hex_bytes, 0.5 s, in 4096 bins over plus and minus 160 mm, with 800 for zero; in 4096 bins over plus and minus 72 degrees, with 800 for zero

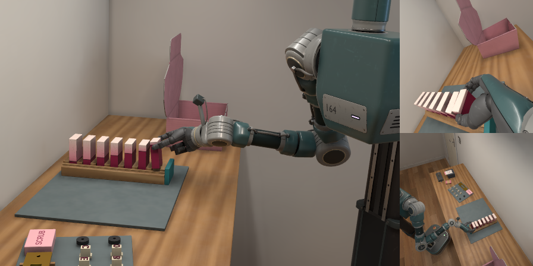R -100 476 1519, -91 41 1, 6 12 99, 52, tips 15 11 124, 24 78 125, 7 78 125, -10 43 56, -22 42 51. Base. Camera 592, 1 28 96, 100 -5 0

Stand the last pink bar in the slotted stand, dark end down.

7697DD7D87ED8977A29D6800800800800800800800800800800800800800800800800800800
